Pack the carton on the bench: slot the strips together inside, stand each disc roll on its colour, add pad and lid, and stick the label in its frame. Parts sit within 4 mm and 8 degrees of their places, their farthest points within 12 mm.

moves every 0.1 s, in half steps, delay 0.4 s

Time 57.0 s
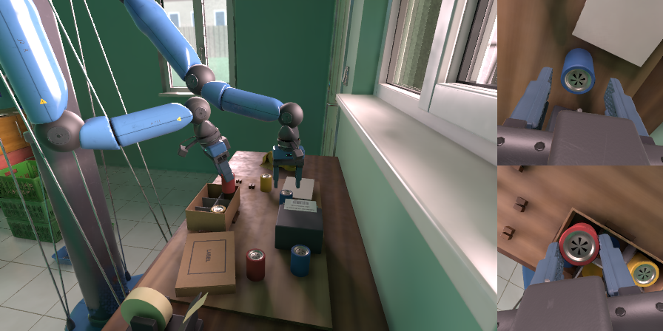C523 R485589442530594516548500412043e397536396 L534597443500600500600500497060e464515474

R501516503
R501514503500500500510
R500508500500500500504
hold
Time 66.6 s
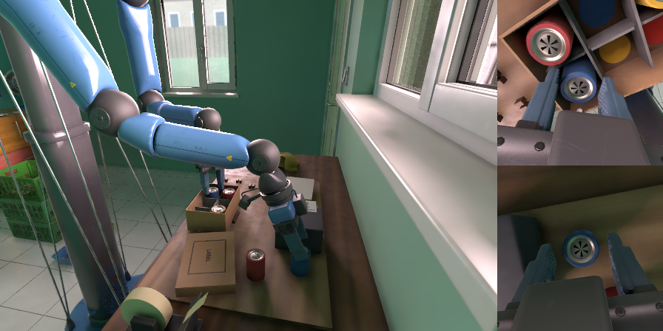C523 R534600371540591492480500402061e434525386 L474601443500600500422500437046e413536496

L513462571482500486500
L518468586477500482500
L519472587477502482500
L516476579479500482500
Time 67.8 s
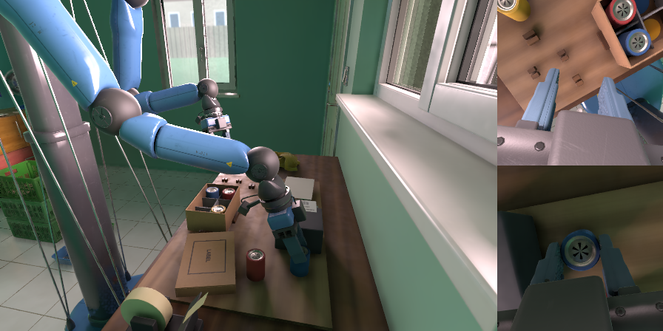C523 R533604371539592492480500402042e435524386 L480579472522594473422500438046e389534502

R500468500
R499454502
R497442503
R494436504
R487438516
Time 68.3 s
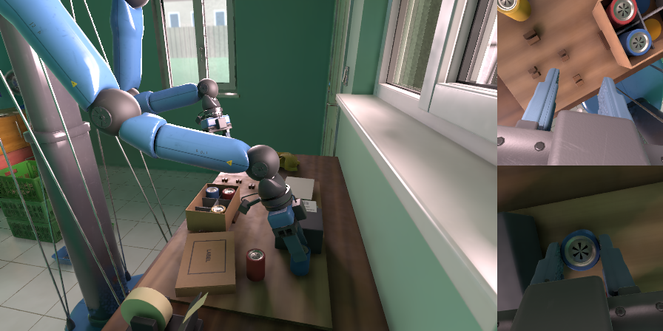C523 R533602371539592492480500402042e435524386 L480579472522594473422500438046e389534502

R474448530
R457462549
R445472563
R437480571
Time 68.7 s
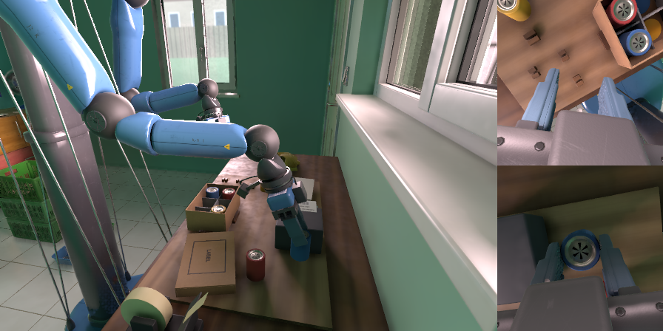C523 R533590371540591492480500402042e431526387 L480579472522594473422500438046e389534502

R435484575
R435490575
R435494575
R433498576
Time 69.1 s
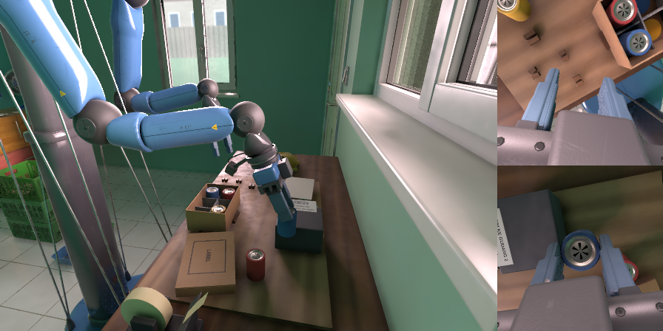C523 R526582379539592492480500402042e421531390 L480579472522594473422500438046e389534502

R432500577
R435500576
R435502576
R435504575
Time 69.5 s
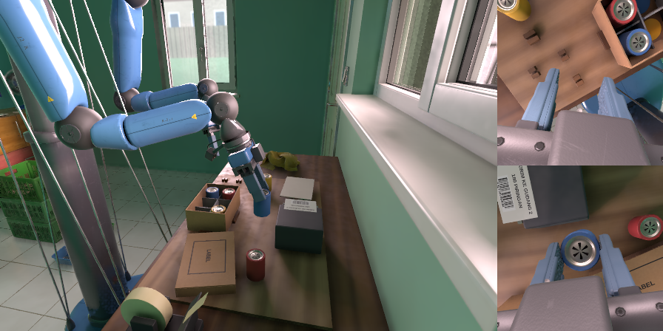C523 R510579398540591492480500402042e408535394 L480579472522594473422500438046e389534502

R440506570
R450512557
R465516541
R480518522
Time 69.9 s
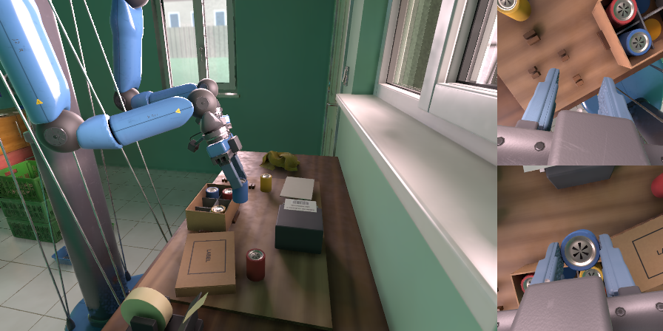C523 R496579414540591492480500402042e397536395 L480579472522594473422500438046e389534502

R492514508
R499508502
hold
hold
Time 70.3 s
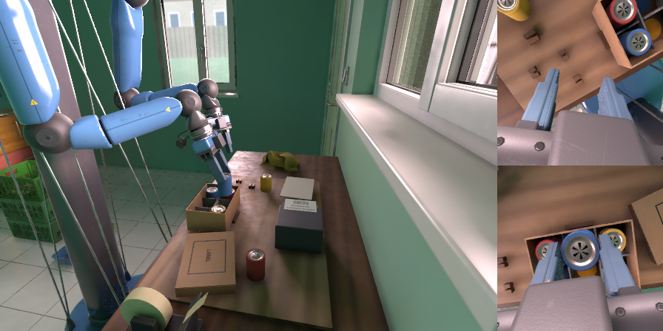C523 R485582427540591492480500402042e392537393 L480579472522594473422500438046e389534502

hold
R499508502
R499522502
R500540500501498498500
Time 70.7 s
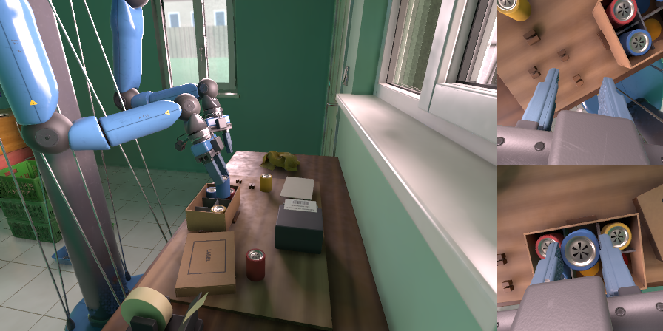C523 R484584428539592492480500402042e391537393 L480579472522594473422500438046e389534502

R498552499
R498554499
R499548502
R499536502
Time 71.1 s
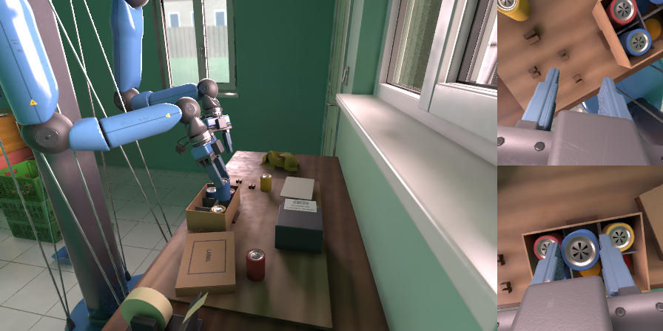C523 R484587428540591492480500402042e391537393 L480579472522594473422500438046e389534502

R498524499
R500516500
R500514500500500500510
R500508500500500500504
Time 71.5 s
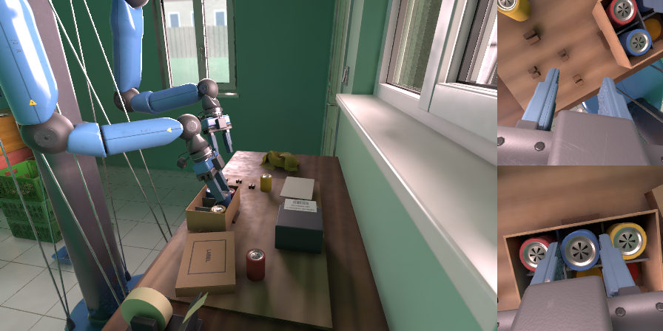C523 R484599428540591492481500402042e391537393 L480579472522594473422501438046e389534502

hold
hold
hold
hold
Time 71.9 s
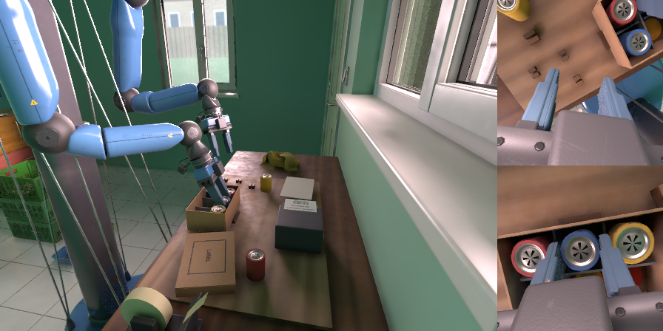C523 R484603428540591493481500402043e392537393 L480579472522594473422500438046e389534502

L500498500
hold
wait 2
R498494499
R498488499
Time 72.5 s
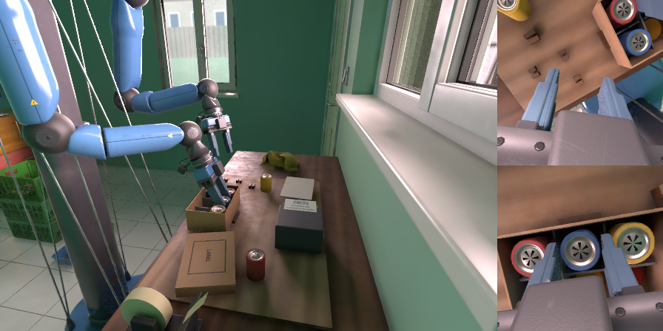C523 R484603428540591492481500402046e392537393 L480579472522594473422500438046e389534502

R500476500
R500464500500500500503
R502454496499500502500
R505452489498498504509
R514462471498492506500
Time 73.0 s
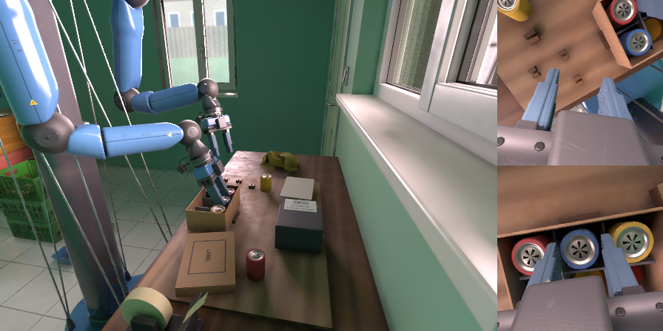C523 R483602428540591493481500402046e391537393 L480579472522594473422500438046e389534502

R523478451496484509505
R530496430494478515500
R537508414494474519500
R540514406493472521500
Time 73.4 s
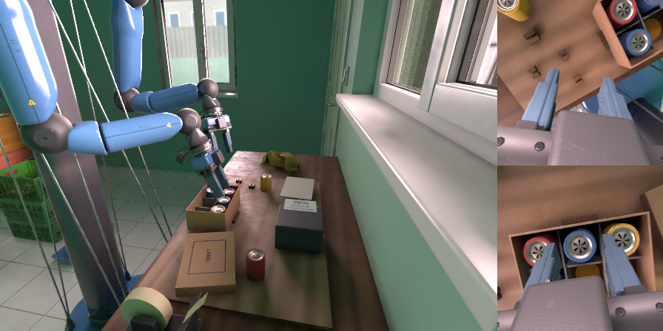C523 R484593427539592493482500402056e391537393 L480579472522594473422500438046e389534502

R540514406494470519500
R539514408496470520500
R540514406496470520500
R540514406497468518500
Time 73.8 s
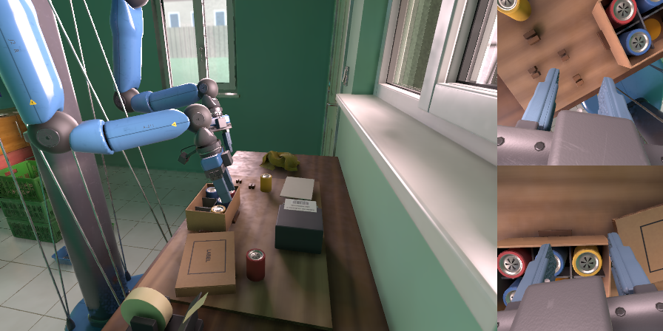C523 R490591413530595495497495400061e396536394 L480579472522594473422501438046e389534502

R538514407498468519500
R536512411499470517500
R534510421500474515500
R524506443500482511500
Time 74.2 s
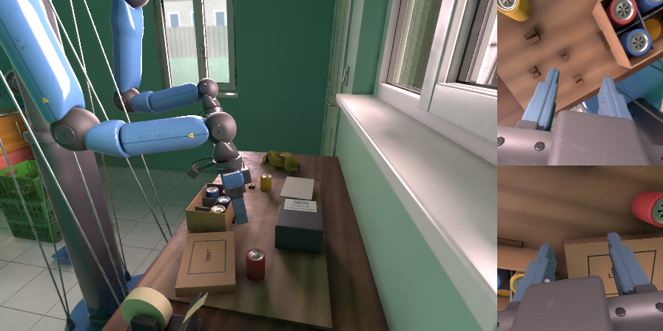C523 R498594395518598497518494402061e410534392 L480579472522594473422500438046e389534502

R515502465499488506500
R504500485
hold
hold
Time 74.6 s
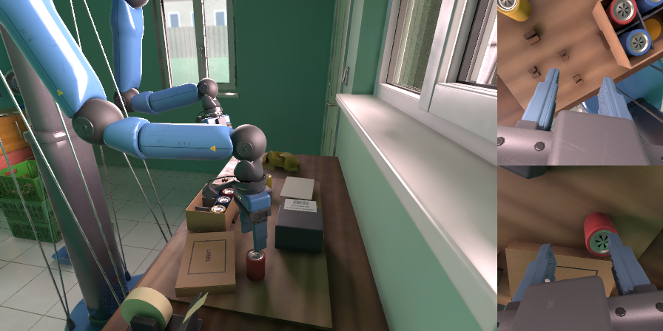C523 R507597373503600500543499410061e427528386 L480579472522594473422501438046e389534502

hold
R502514501
R500526500
R499530502
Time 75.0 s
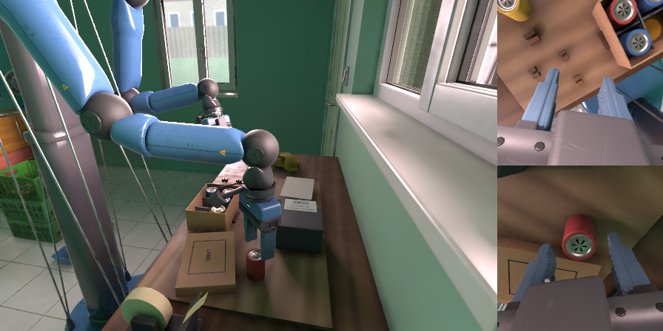C523 R509598368500600500548500412061e431526384 L480579472522594473422500438046e389534502

R499526502500500500500
R499516502
hold
hold
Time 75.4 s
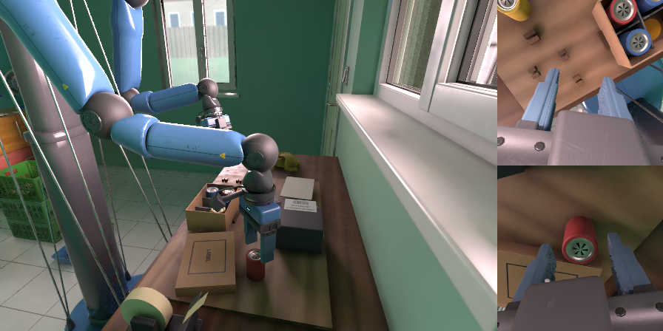C523 R509601368500600500548500412061e432526384 L480579472522594473422500438046e389534502

R500498500500500500473
hold
hold
hold
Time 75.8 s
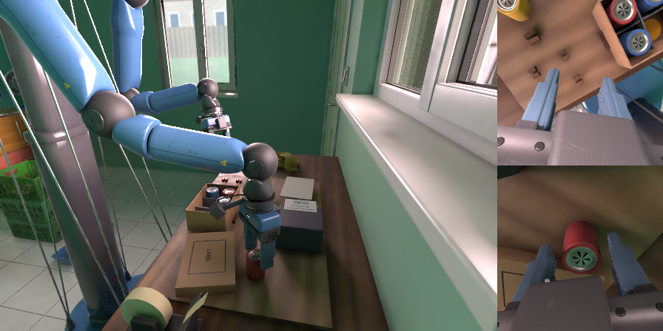C523 R509604368500600500548500412061e433525384 L480579472522594473422500438046e389534502

hold
R498500499
hold
hold
hold
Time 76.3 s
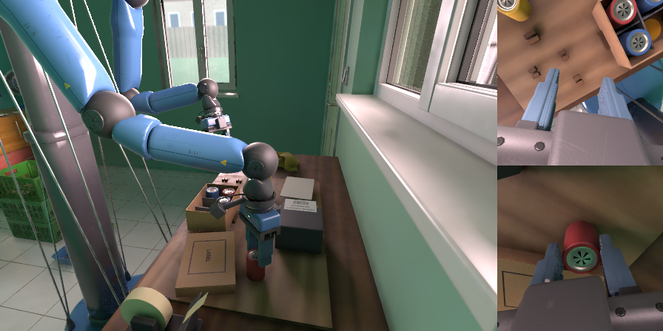C523 R509604368500600500548500412044e433525384 L480579472522594473422500438046e389534502

R500494500
R499484502
R498470504
R492460508
R482450521
R472446536
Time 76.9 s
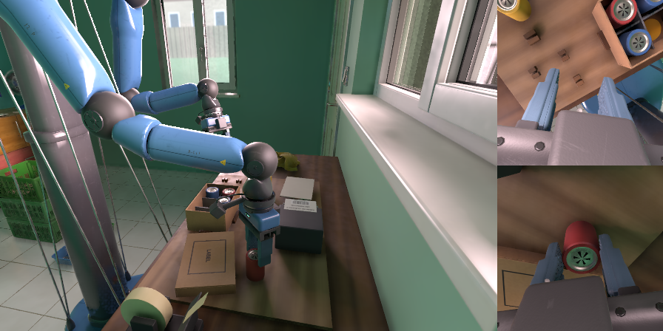C523 R508604368500600500548500412042e432525384 L480579472522594473422500438046e389534502

R460446548
R451448559
R446454566
R445460568
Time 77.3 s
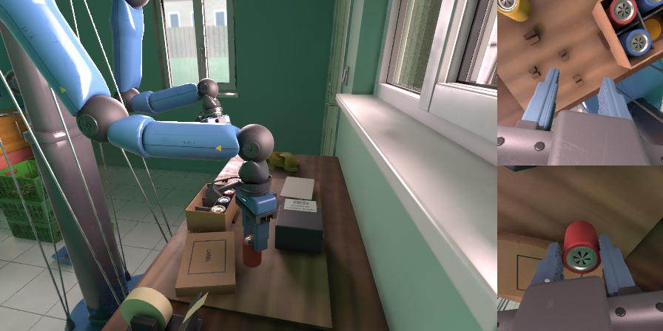C523 R506594372500600500548500412042e428528385 L480579472522594473422500438046e389534502

R443472571
R442482575
R439494576
R437500575
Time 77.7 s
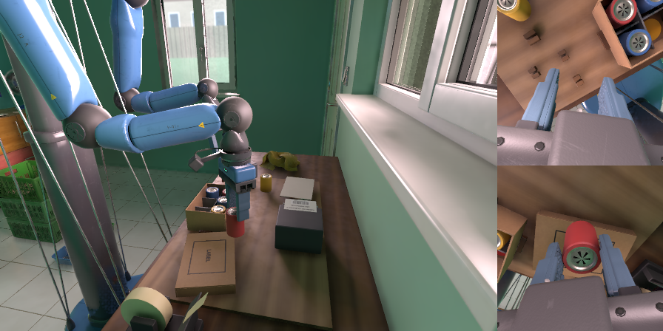C523 R495584385501600500548499412042e417532390 L480579472522594473422500438046e389534502

R437504575
R440504574502498501500
R449508563
R462514549
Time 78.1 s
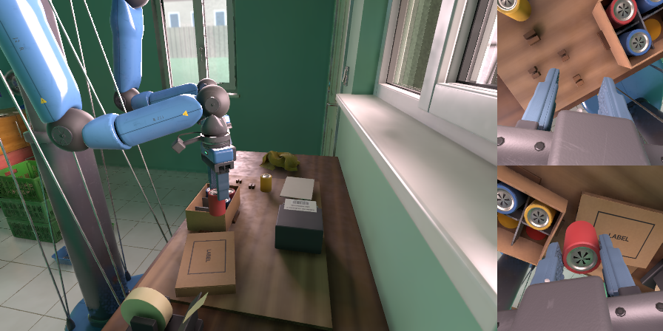C523 R482581401500600500548499412042e405535393 L480579472522594473422500438046e389534502

R478514530
R489512515
hold
hold
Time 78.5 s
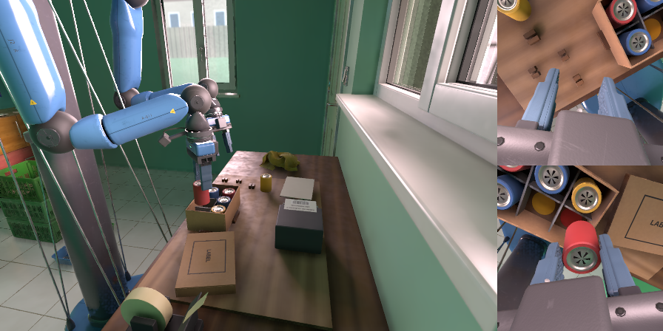C523 R471581414500600500548500412042e395536394 L480579472522594473422500438046e389534502

hold
R500506500
R499516502
R497530501
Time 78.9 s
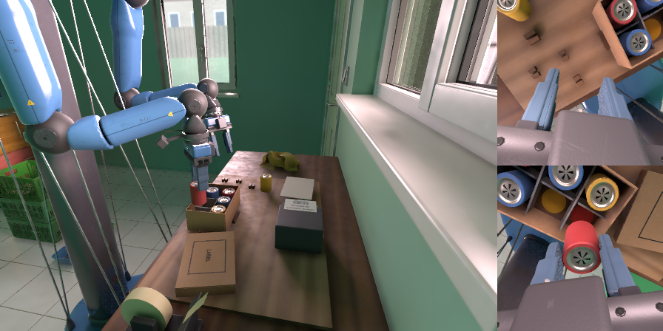C523 R468584419500600500548500412042e393536393 L480579472522594473422500438046e389534502

R498542499
R500550500
R500548500
R500538500
R500528500
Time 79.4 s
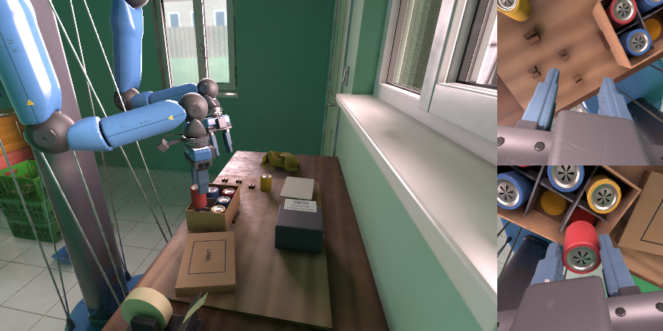C523 R468588419500600500548500412042e393536393 L480579472522594473422500438046e389534502

R501522498
R499518497
R500512496
R500506496
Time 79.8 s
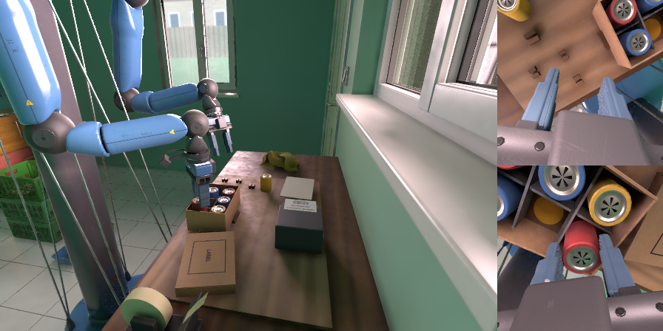C523 R468598419500600500548500412042e392536393 L480579472522594473422500438046e389534502

R501502498
hold
R500500500
hold
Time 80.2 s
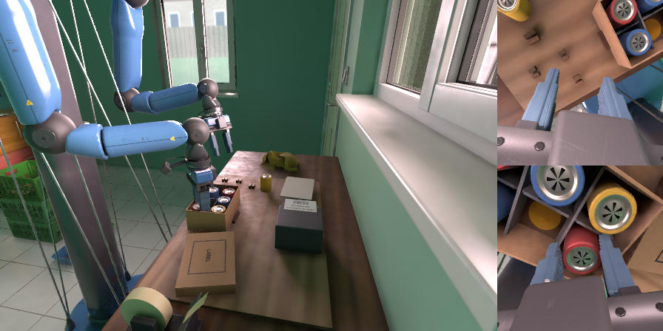C523 R468603418500600500548500412042e393536393 L480579472522594473422500438046e389534502

R500500500500500500510
R500500500500500500504
hold
hold
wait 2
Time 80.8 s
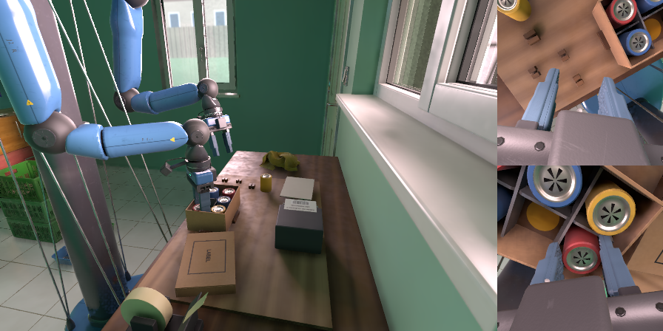C523 R468603418500600500548500412042e393536393 L480579472522594473422500438046e389534502

R498500499
hold
hold
hold
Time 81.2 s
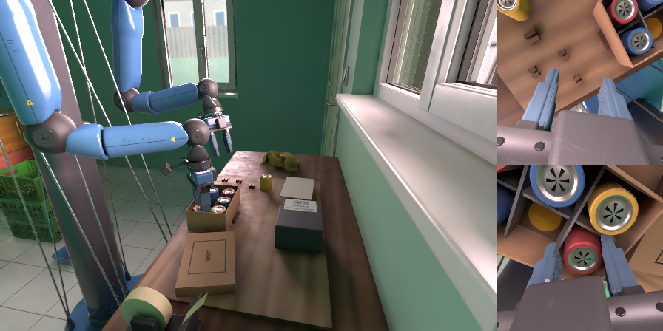C523 R468603418500600500548500412046e393536393 L480579472522594473422500438046e389534502

R500496500 L511504500500494500508
R500488500 L523510501499488502514
R500476500 L542520503501480503500
R500464500 L559528504502470501500
R502452496 L573534503502462501500
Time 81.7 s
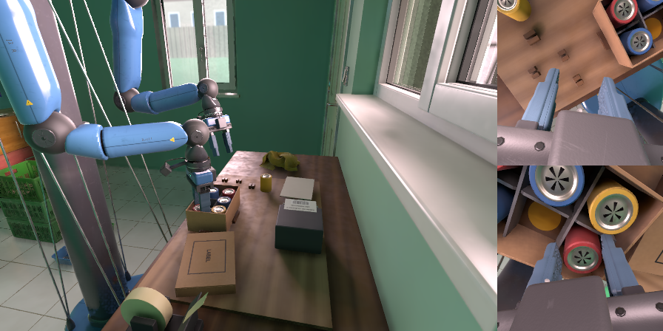C523 R468603418500600500548500412046e393536393 L480579472522594473422500438046e389534502

R499446491501500498500 L582538502502458501500
R495448472504502491500 L587538505500456500500
R491454450509502484500 L585536504501456498500
R487462429511500479500 L576534505501458498500
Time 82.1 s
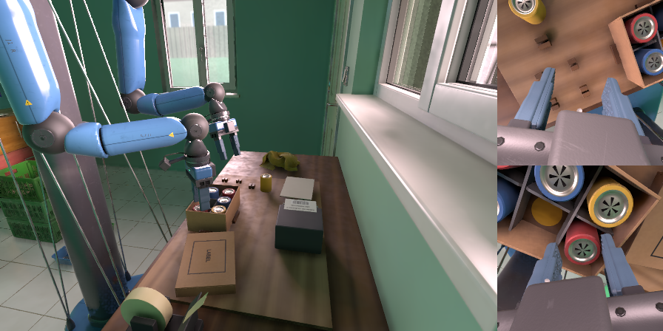C523 R468598418500600500548500412046e392537393 L489584473524594477432500427060e396535501

R485468413513500475500 L565530502499464497500
R483472412514500473500 L547520503499474497500
R484476421513500475500 L529512504499484497500
R490482443508500482500 L513506501
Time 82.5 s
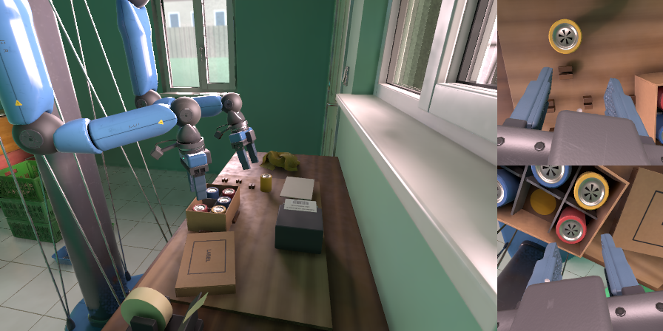C523 R467587412507600504548500412046e386536391 L508592473530595487460500409060e412537498

R495488465505500489500 L504500502
R498494484
L500500500
R501502498
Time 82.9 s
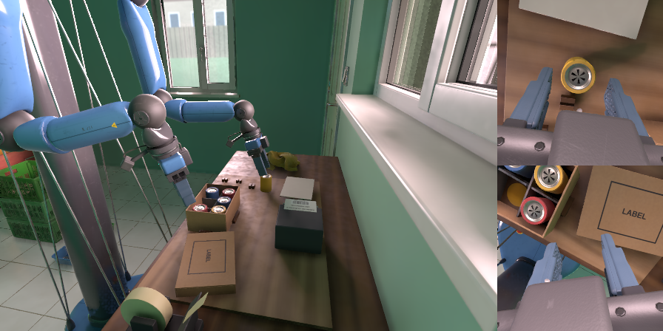C523 R464581396523596513548500412046e370534394 L518597474533594493478500402060e421536496

hold
L500500500
L500512500
L500524500
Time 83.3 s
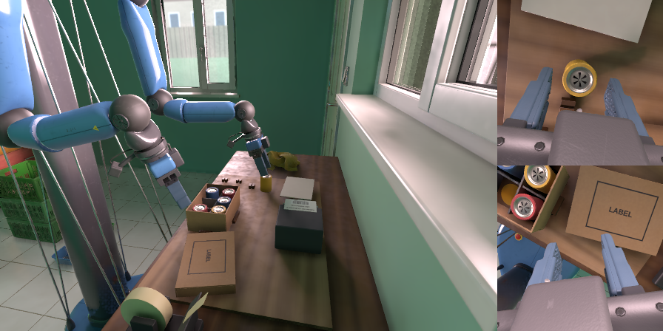C523 R463579389530594516548500412046e368534397 L519597474534594493480500402060e421536496

L500528500
L500526500
L500516500
hold
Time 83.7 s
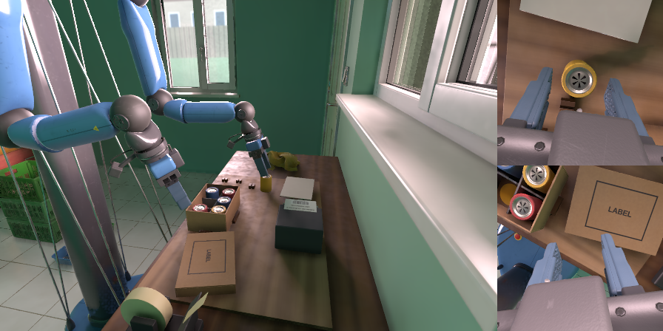C523 R463579389530594516548500412046e368534397 L519599474534594493480500402060e422536495

L498500499
L498500499500500500473
hold
hold
